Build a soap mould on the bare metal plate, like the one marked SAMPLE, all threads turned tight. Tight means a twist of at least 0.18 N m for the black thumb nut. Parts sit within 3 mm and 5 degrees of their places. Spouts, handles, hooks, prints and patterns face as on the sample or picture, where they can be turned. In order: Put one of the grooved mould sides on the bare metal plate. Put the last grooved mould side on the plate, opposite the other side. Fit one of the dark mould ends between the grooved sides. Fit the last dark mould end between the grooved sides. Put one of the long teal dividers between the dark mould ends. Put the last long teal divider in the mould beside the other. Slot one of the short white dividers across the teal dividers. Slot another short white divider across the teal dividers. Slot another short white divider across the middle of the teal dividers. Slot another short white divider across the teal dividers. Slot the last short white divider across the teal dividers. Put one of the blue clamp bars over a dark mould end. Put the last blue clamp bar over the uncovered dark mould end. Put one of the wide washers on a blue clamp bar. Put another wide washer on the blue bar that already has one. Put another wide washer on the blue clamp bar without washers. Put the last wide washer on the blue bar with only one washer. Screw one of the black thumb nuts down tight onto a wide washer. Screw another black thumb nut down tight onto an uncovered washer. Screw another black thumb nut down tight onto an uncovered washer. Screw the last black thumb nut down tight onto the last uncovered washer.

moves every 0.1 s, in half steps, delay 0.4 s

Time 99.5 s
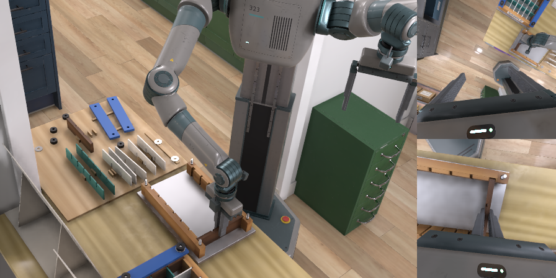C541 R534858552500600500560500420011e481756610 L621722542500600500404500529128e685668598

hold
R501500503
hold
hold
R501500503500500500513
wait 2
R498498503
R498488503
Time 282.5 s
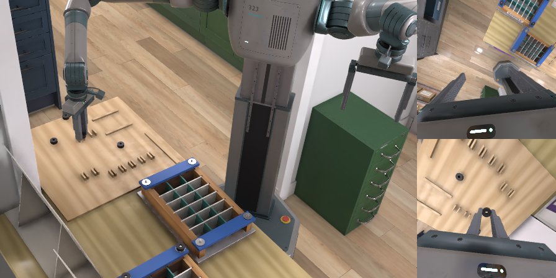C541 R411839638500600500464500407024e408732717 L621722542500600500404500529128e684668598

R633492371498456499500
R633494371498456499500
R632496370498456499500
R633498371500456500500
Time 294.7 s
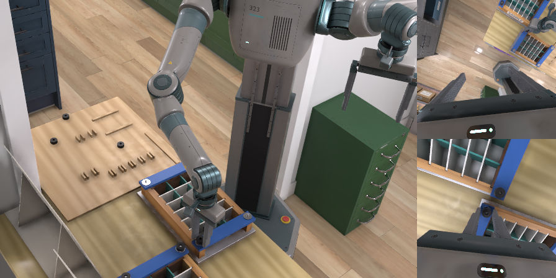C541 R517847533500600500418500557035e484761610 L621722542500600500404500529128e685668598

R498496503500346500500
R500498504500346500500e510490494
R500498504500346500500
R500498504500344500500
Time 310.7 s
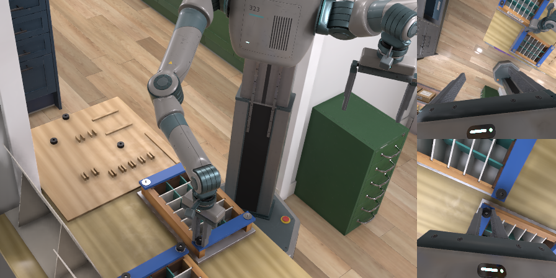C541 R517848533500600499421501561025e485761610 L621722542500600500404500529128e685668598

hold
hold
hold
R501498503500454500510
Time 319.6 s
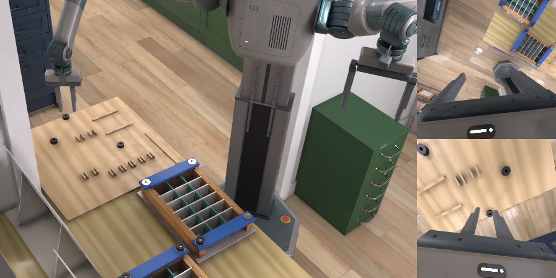C541 R386850692501600500400501493040e413720742 L621721542500600500404500529128e684668598

hold
hold
R502498501
hold
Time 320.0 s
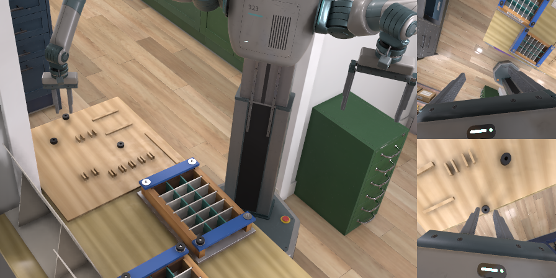C541 R381857698501600500401501490040e412722740 L621722542500600500404500529128e684668597

R503498499
R505498499
hold
hold
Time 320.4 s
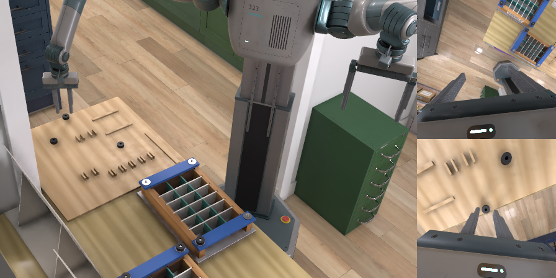C541 R381857698500600500401500490040e412722740 L621722542500600500404500529128e684668598

hold
R504508500
R504518500
R503528502
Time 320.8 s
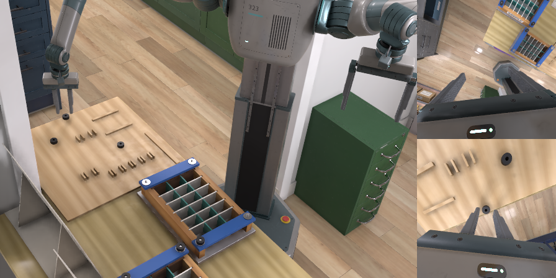C541 R381857698500600500401500490040e412722740 L621722542500600500404500529128e684668598

R503530502
R501528503
R502522501
R502514501
hold
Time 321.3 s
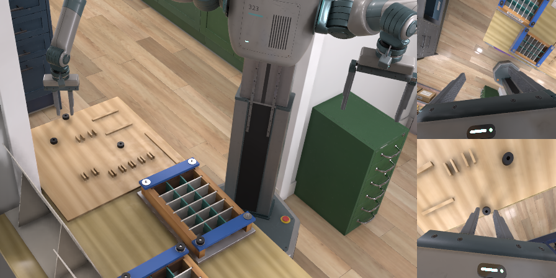C541 R382860697501600500401501490040e412724738 L621722542500600500404500529128e684668598

hold
hold
R502498501500500500460
hold
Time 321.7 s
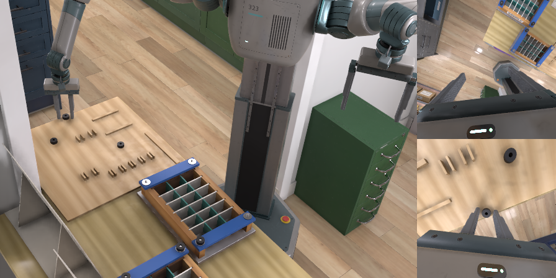C541 R382864697501600500401501490040e411726736 L621722542500600500404500529128e684668598

hold
hold
hold
hold
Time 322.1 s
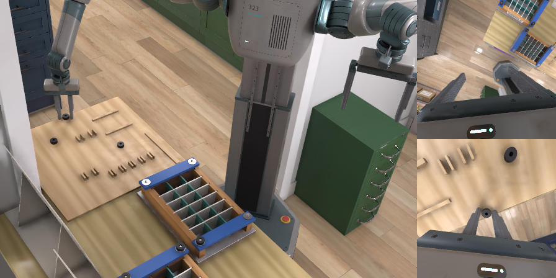C541 R382864698501600500401501490025e411727736 L621722542500600500404500529128e684668598

R503482502
R504462500499498502500
R507426495499486502500
R518396485500470500500
R540382458500448500500
R566388429500432500500
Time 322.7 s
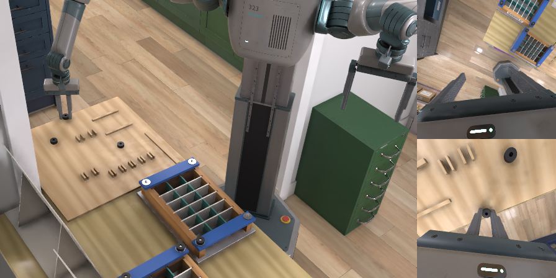C541 R382864698501600500401501490024e411727736 L621722542500600500404500529128e684668598

R589416401500420500500
R603444384500416500500
R612466373500414500500
R615478370500414500500
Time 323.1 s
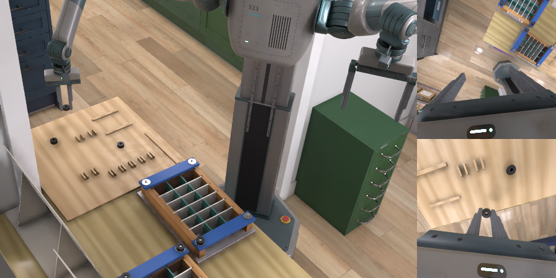C541 R385849694500600500404500472024e413719743 L621721542500600500404500529128e684668598

R617484371500416500500
R617486371498416499500
R617488371498416499500
R618490369498414499500
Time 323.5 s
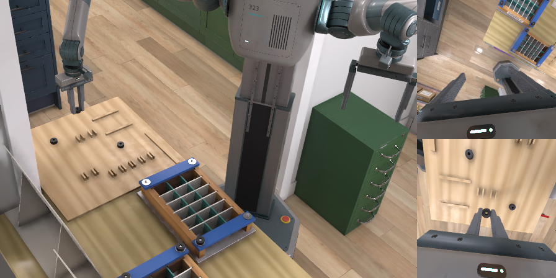C541 R401840676500600500426500432024e413718742 L621722542500600500404500529128e684668597

R618492369500414500500e486568375
R618494369500414500500e492566364
R616498368500416500500e500562350
R616500368500416500500
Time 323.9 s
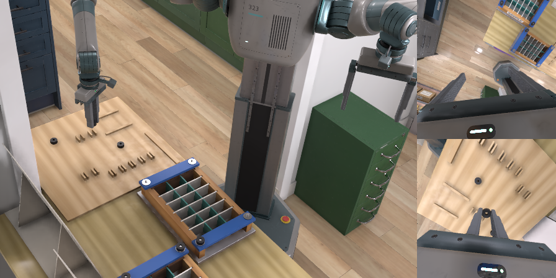C541 R419838655500600500465500406024e410727731 L621722542500600500404500529128e684668598

R618504369498416499500
R618504369498416499500
R617508371498416499500
R614510372498416499500
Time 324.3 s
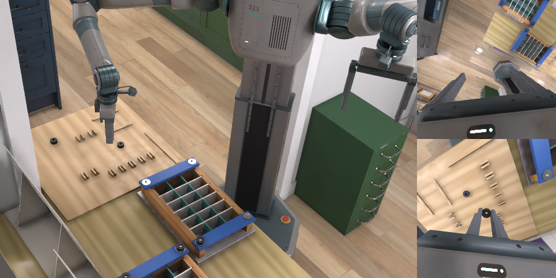C541 R437837634500600500511500401024e408737711 L621722542500600500404500529128e684668598

R605514385497424501500
R590518402497436501500e554528372
R565522431499458502500
R540524458
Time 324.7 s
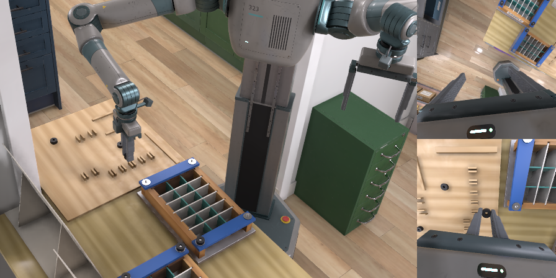C541 R455839613500600500555500416024e412746686 L621722542500600500404500529128e685668598

R520518481
R507510495498498499500
hold
hold
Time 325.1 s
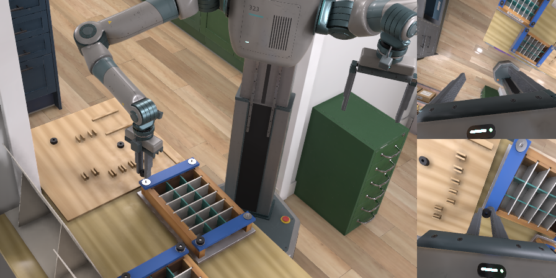C541 R468841598500600500578500438024e420752665 L621722542500600500404500529128e685668598

hold
hold
hold
hold
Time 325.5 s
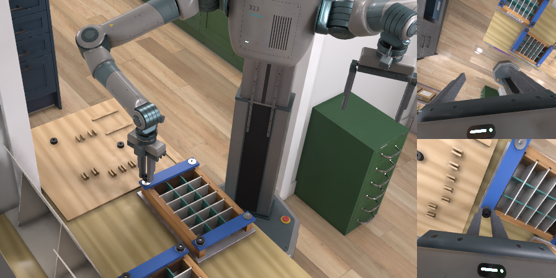C541 R471844596500600500580500441024e422753662 L621722542500600500404500529128e685668598

hold
R498498503
hold
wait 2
R502500501
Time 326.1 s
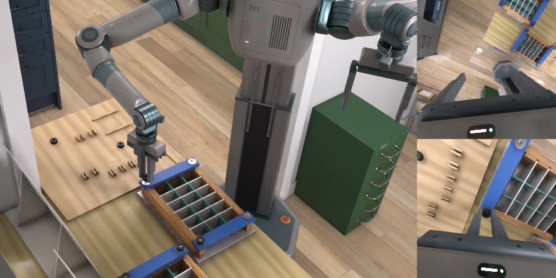C541 R471844596500600500580500440024e422753662 L621722542500600500404500529128e685668598

R502500501499498497500
R502504501
R501506503500500500500
R501508503
R501510503501500503500
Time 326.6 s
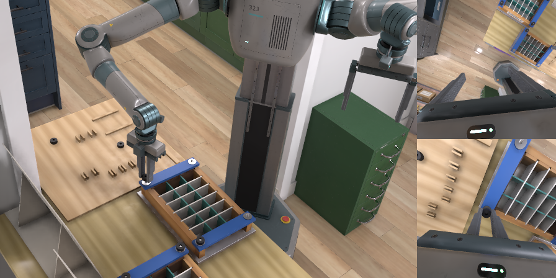C541 R470844596500600500580500440024e421753662 L621722542500600500404500529128e685668598

R499510502
R499510502
hold
R499510502
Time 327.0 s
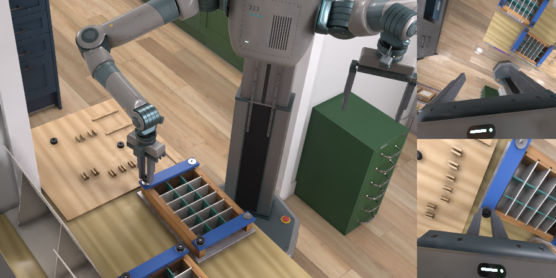C541 R470845596500600500581499441024e422754662 L621722542500600500404500529128e685668598

hold
hold
hold
hold
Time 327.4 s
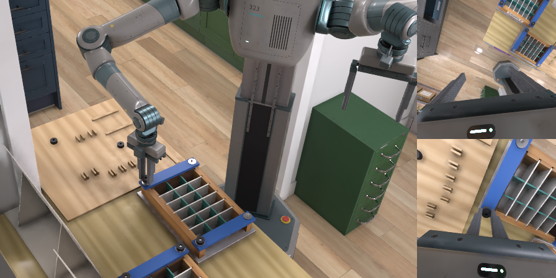C541 R470846596500600500581500441024e422754662 L621722542500600500404500529128e685668598

R502500501500546500500
R501498503500594500500
R501498503500632500500
R501498503500648500500
R501498503500652500500e505524507
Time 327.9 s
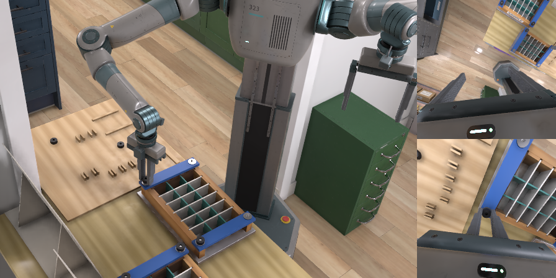C541 R470847596500600500581500441024e422754662 L621722542500600500404500529128e685668598

R501498503500654500500
R501498503500654500500
R501498503500654500500
R501498503500652500500
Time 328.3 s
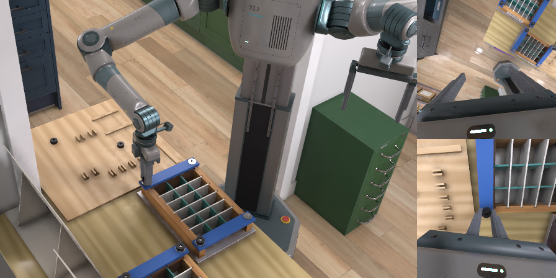C541 R470847596500600500535500406024e423758663 L621722542500600500404500529128e685668598

R501498503500652500500
R501498503500654500500e509526508
R501498503500654500500
R501498503500654500500
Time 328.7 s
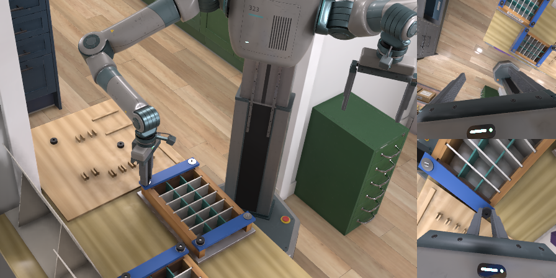C541 R470847596500600500463500407024e423762665 L621722542500600500404500529128e685668598

R501498503500654500500
R501498503500654500500
R502498504500654500500e514530508
R502498504500654500500
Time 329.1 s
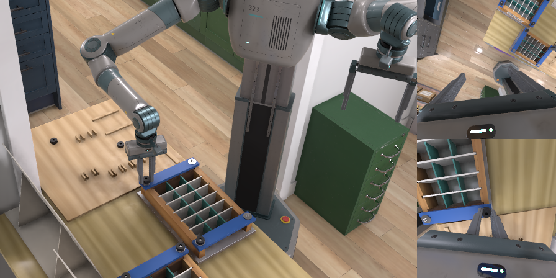C541 R470847596500600500406500465024e425766667 L621722542500600500404500529128e685668598

R502498504500646500500
R502498504500606500500
R502498504500560500500
hold
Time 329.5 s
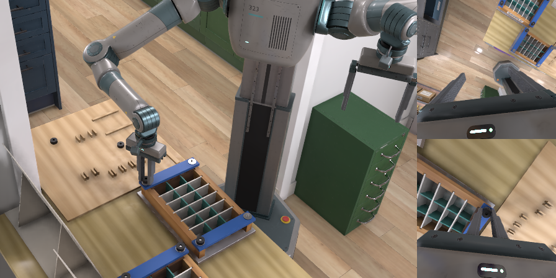C541 R470847596500600500412500547024e427771669 L621722542500600500404500529128e685668598

R502498504500508500500
hold
hold
hold
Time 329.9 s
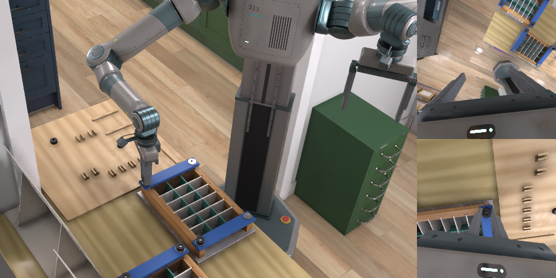C541 R470847596500600500465500594024e428775670 L621722542500600500404500529128e685668598

R502498504500450500510
R502498504500400500500
R501496503500358500500
R500498500500344500500e484462484
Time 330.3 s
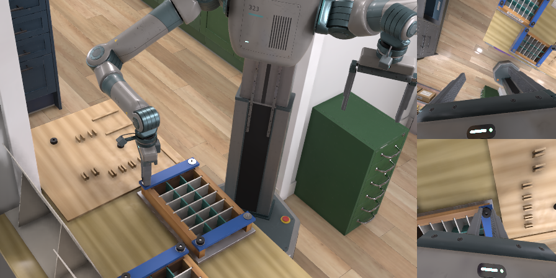C541 R470847596500600500471500596024e429776670 L621722542500600500404500529128e685668598

R500498500500338500500
R500498500500338500500
R499498502501340498500
R501498503500342500500
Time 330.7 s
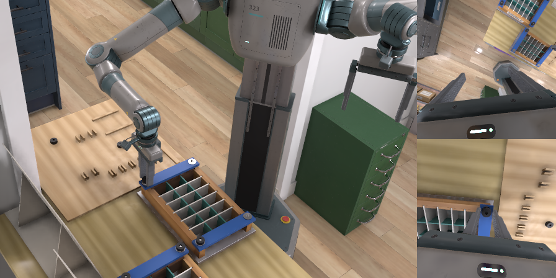C541 R471847596500600500444500583034e427773670 L621722542500600500404500529128e685668598

R501498503500344500500e491468483
R501498503500344500500
R501498503500344500500
R501498503500344500500
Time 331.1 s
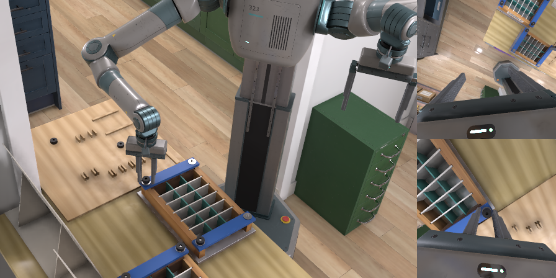C541 R471847596500600500400500499034e425768667 L621722542500600500404500529128e685668598

R499498502500346500500
R499498502500346500500
R499498502500346500500e497470482
R501498503500344500500
